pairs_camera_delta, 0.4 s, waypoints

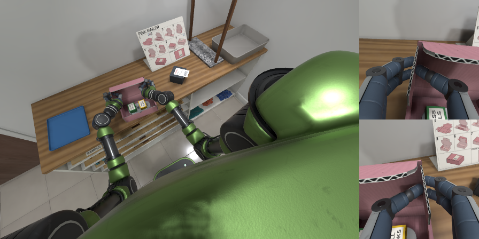R -227 -238 791, -39 -65 65, 91 -37 18, 0, tips 0 -1 140, 12 14 146, -12 16 145. L -416 -160 754, -40 -65 65, 90 -39 18, 0, tips 0 2 140, 12 -13 146, -12 -15 145. Base. Camera 1593, 0 -43 -90

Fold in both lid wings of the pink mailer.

R: position x=+7 y=+25 z=-3 rotation rx=+2.2 ry=-2.7 rz=-2.8 thumb thumb_x=+0 thumb_y=+3 thumb_z=-1 index index_x=+0 index_y=-13 index_z=-5 middle middle_x=+0 middle_y=-6 middle_z=-2 | L: position x=+14 y=+22 z=-1 rotation rx=+2.0 ry=+0.6 rz=+3.6 thumb thumb_x=+0 thumb_y=-3 thumb_z=-1 index index_x=+0 index_y=+13 index_z=-4 middle middle_x=+0 middle_y=+8 middle_z=-2 | base forward=+0 left=+0 turn_left=+0.0
